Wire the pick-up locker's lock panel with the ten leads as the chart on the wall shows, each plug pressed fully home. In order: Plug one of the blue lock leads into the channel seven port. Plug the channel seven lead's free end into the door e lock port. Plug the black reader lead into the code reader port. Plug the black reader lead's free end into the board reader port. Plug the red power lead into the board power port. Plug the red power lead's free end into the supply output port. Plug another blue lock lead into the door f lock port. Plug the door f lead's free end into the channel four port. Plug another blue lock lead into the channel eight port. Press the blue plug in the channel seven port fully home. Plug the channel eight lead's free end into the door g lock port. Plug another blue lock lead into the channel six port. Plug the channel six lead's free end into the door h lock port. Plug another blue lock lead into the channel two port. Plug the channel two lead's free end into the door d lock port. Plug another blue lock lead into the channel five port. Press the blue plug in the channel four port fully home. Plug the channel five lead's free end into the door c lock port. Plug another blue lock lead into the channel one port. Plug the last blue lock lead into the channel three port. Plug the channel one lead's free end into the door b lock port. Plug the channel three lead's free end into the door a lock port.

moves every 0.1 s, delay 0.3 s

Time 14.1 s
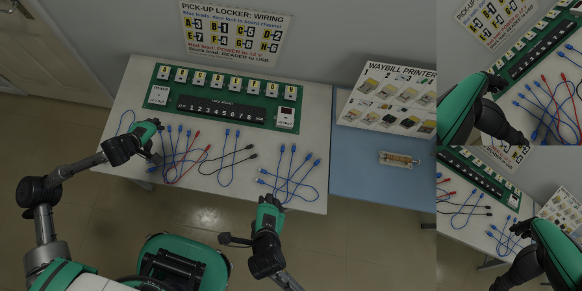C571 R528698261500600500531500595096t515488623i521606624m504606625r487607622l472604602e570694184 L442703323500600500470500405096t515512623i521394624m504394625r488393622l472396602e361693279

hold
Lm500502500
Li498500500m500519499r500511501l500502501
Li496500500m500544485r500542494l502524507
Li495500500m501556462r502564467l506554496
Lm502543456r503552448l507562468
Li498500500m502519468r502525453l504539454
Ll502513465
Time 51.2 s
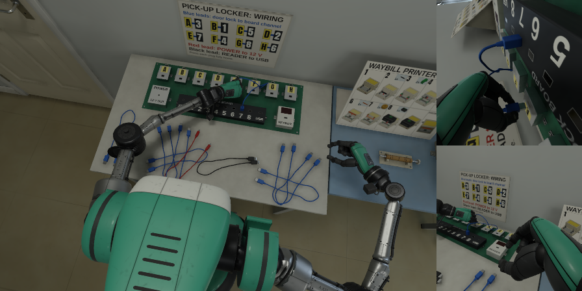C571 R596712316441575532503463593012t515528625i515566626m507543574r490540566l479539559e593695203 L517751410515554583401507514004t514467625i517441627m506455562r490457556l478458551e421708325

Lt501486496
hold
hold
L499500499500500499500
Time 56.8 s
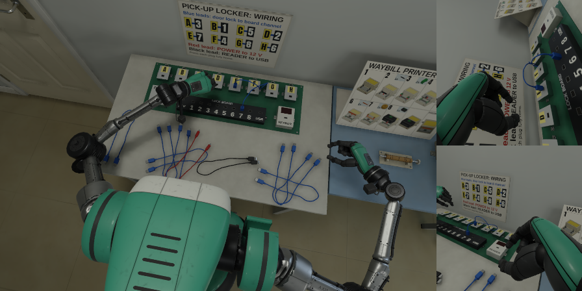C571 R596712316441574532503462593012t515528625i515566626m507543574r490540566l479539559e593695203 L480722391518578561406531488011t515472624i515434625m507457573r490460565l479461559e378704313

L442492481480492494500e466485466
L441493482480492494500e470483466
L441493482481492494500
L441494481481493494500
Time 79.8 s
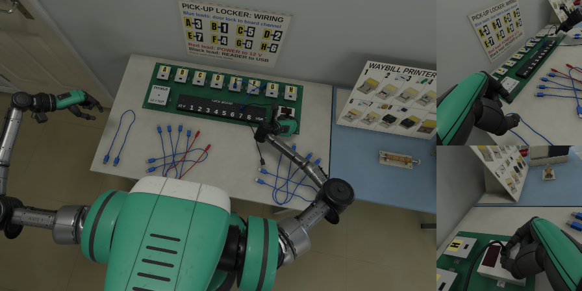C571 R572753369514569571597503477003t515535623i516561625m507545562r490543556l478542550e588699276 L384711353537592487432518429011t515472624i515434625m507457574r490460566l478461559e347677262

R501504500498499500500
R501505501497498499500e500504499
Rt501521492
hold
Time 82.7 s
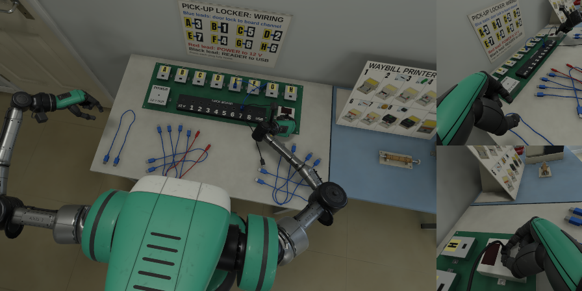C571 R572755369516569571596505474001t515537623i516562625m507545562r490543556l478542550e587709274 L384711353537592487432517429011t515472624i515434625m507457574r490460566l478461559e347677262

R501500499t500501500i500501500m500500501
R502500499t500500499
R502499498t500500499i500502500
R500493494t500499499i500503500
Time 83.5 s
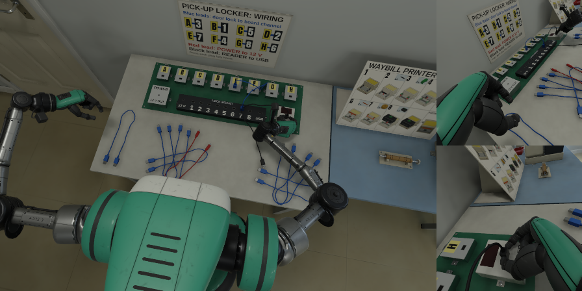C571 R572753367516569571596505473007t514532623i516565625m507545563r490543556l478542550e588708273 L384711354537592486432517429011t515472624i515434625m507457574r490460566l478461559e347677262

R492462490479487503500t500496501m500498507r500499503l501497504e506476499
R488467488475484502500i499501500m500497505r500498506l501499504e502479504
R484474485473484502500t500498501m500498504r500500504l501499503e499483508
R481482482472484500500m500499503r500499503
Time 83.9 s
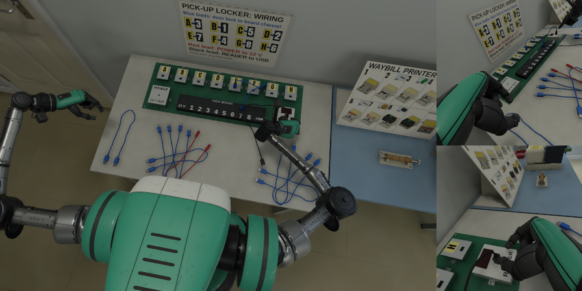C571 R570739361509579561598504481009t515531623i516565625m507544565r490542558l478541552e592700270 L384711353537592487432518429011t515472624i515434625m507457574r490460566l478461559e347677262

R478487481472485499500r500500502l500500502e493485516
R476493480471486498500m500500502r500500502l500500502e491475519
R475497480471486497500r500500502e488460521
R475499479470488495500m499501502r500500502l500500502e483450522
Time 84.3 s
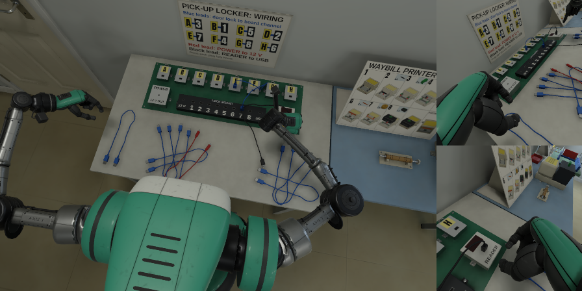C571 R563730353498596528600501503011t515528624i515566625m507542571r490541562l479539556e590694274 L384711353537592487432517429011t515472624i515434625m507457574r490460566l478461559e347677262

R475502478471491494500e476450524
R474508477471494494500e469456526
R475515477472496494500m500501501r500499501l501500501e465467527
R479524481475499494500e464484528
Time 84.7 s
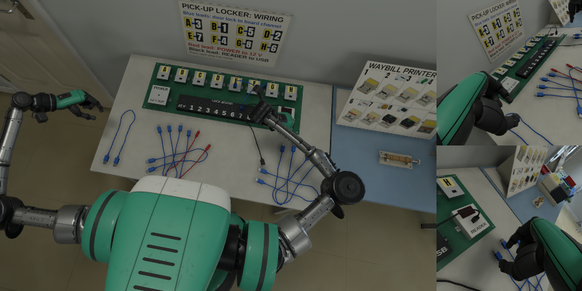C571 R554730343503599487598500521011t515528624i515566625m506542573r490541565l478539558e584676283 L384711353537592487432517429011t515472624i515434625m507457574r490460566l478461559e347677262

R485534486478501495500e468501526
R491537489483503497500e473508522
R495535490489503498500e479505515
R498529490e485499509
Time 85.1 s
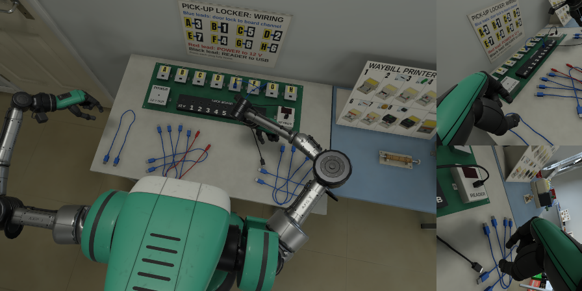C571 R545737333513587452597499525011t515528624i515566625m506543574r490540566l479539559e569668294 L384711353537592487432517429011t515472624i515434625m507457574r490460566l478461559e347677262

R500521492499500500500
R501512495
hold
hold
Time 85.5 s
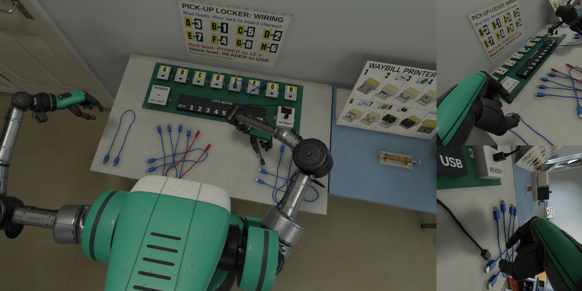C571 R543750328514579440598500522011t515528624i515566625m506543574r490540566l479539559e563669299 L384711354537592487432517429011t515472624i515434625m507457574r490460566l478461559e347677262

hold
hold
hold
R503509496t500496500i500504500
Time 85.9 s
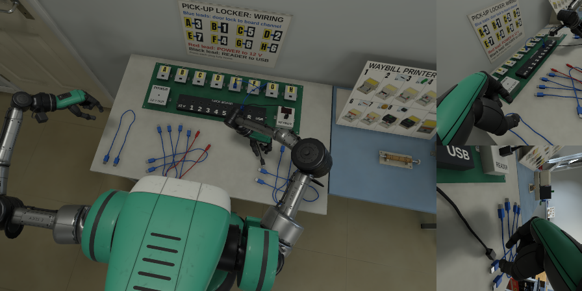C571 R543752327514579440598500522011t515528624i515566625m506543574r490540566l479539559e563670299 L384711353537592487432517429011t515472624i515434625m507457574r490460566l478461559e347677262

R505519491
R506525488
R506523489
R504519491501500500500
R502514494
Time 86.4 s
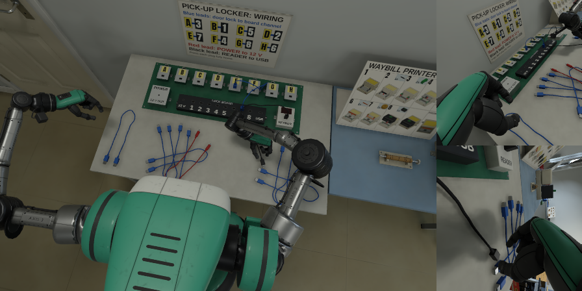C571 R545758324514579440598500522017t515524624i515569625m506543574r490540566l479539559e565673299 L384711353537592487432517429011t515472624i515434625m507457574r490460566l478461559e347677262

R501508497
hold
hold
hold
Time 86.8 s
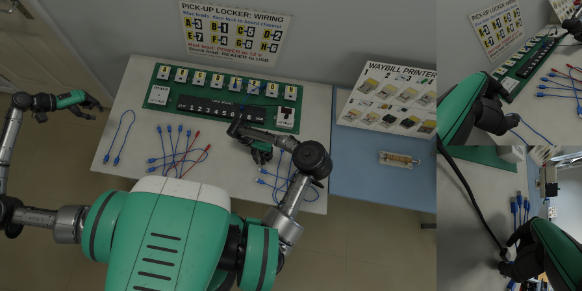C571 R546764322514579441598500522017t514524624i515569625m506543574r490540566l479539559e566675298 L384711353537592487432518429011t515472624i515434625m507457574r490460566l478461559e347677262

Rt501504500i500498500
Rt501506500i500496500
hold
Rt502506500i501495500
Rt502505500i501494500
Rt502505500
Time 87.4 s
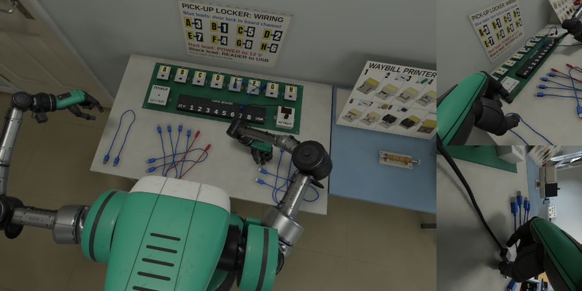C571 R546764322514579441598500522014t513527624i514569625m506543574r490540566l479539559e566676298 L384711353537592487432517429011t515472624i515434625m507457574r490460566l478461559e347677262

Rt502506500i501493500
Rt501506500i501492500
Rt501506499i501492499
Rt501506500i502490499
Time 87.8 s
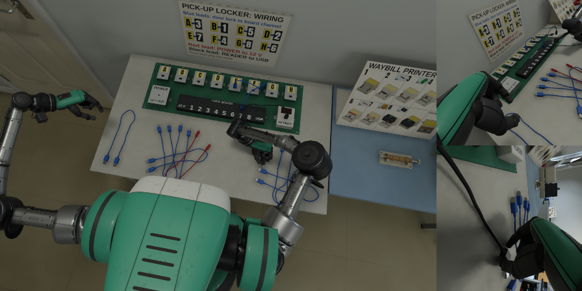C571 R546764322514579441597499522009t514531625i515567626m506543574r490540566l479539559e566675298 L384711353537592487432518429011t515472624i515434625m507457574r490460566l478461559e347677262

Rt501505500i502489499
Rt501503499i502490498
Rt502513494i503481493m500500498r500501498l500500498
Rt503522490i505472488m500500497r500500497
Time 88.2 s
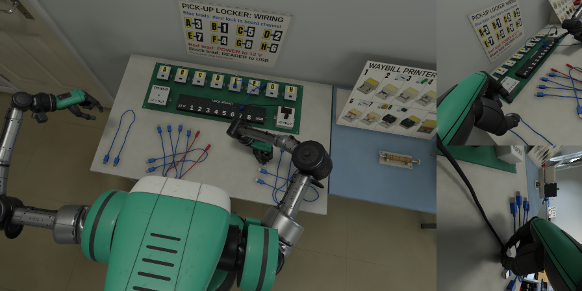C571 R547764322514579441597499522002t514537625i515565627m506543574r490540566l479539559e566675298 L384711353537592487432517429011t515472624i515434625m507457574r490460566l478461559e347677262

Rt503524489i506470487l501500497
Rm500500497r500500497
Rm500500497r500500497l501500498
Rm500500497r500500497l500500498
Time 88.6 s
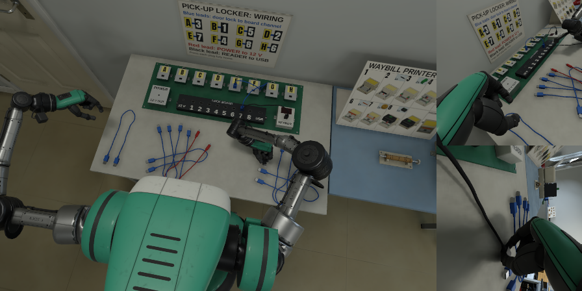C571 R547764322515579440598499522000t515539624i517564627m506543572r490540564l479539558e566675298 L384711353537592487432518429011t515472624i515434625m507457574r490460566l478461559e347677262

Rm500500497r500500497l500500498
R499501500
R499491500m500500497r500501497l500501498e501492498
R500478500501499501500e504483494
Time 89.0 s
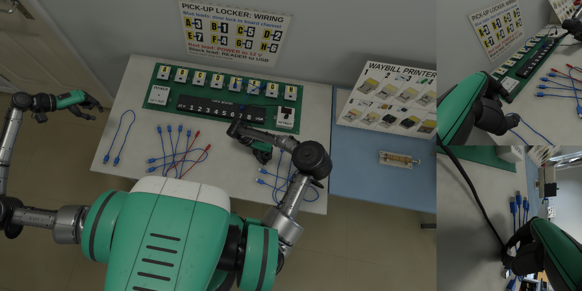C571 R546764322514579441598499522000t515539624i515563626m506544568r490540560l479540555e566676298 L384711353537592487432518429011t515472624i515434625m507457574r490460566l478461559e347677262

R500465501505496502500t502520492i505474490m500500497l500501498e511475487
R500459502510492504500t501512496i503482494m500500497r499501498l500501498e517470481
R501456504515490506500t501511496i503484495m500501498
R502454506520489507500t501515495i503481494l500501499
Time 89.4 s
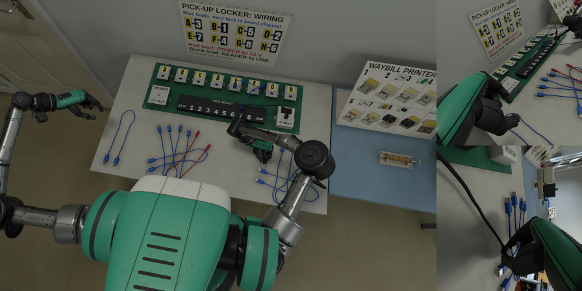C571 R546758322514580442597500523000t515538624i515563626m506544565r490541558l479540553e566672297 L384711354537592486432517429011t515472624i515434625m507457574r490460566l478461559e347677262

R502458508523491509500t502518493i504479492m500501499r500502499
R502463512525493510500t502521492i504477491
R503471519526497511500t503523490i505475490
R503478524527500512500t503522491i503478491e521501469
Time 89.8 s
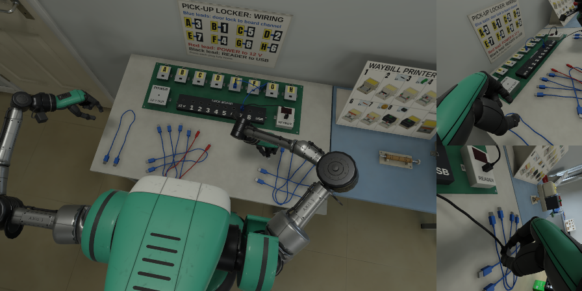C571 R546739326511594469592502538001t514537624i515562626m506545563r490542556l478542551e578658282 L384711353537592487432518429011t515472624i515434625m507457574r490460566l478461559e347677262

R503488528528504512500t503519493i504481493e515505478
R502495530528507511500t502512496i502487496
R501501531527510510500t503515495i502484495e509516496
R501504531526513509500t503517494i501482494e505521505
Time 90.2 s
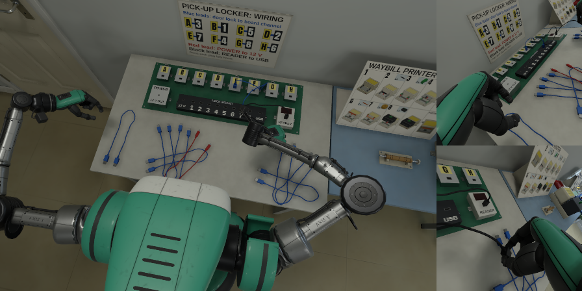C571 R547730337495600507592502540001t513537624i516562626m507545562r490543556l478542551e588658269 L384711353537592487432518429011t515472624i515434625m507457574r490460566l478461559e347677262

R500508531525516508500t503520492i503479492e501525514
R499510532524519506500t504522491i504477491e495525523 Le500499499
R499513533523520504500t504525489i505474489e486523531
R497516533521520502500t504526489i503473489e483535535 Le500502500
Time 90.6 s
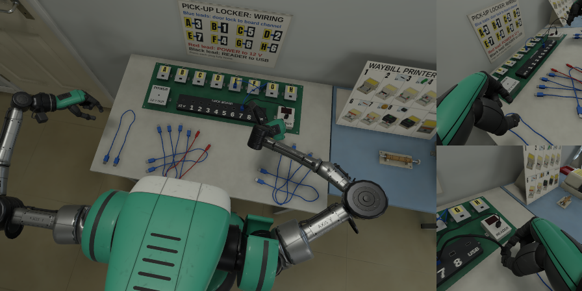C571 R546730349487591539596502527001t513537624i515562626m507545562r490543556l478542551e590663269 L384711353537592487432517429011t515472624i515434625m507457574r490460566l478461559e347677262

R496517531517519500500t506525489e484555531
R497519528513517500500t507524490e483569525
R499521524510515499500e481564517
R500529520507511499500t507525489e479553512
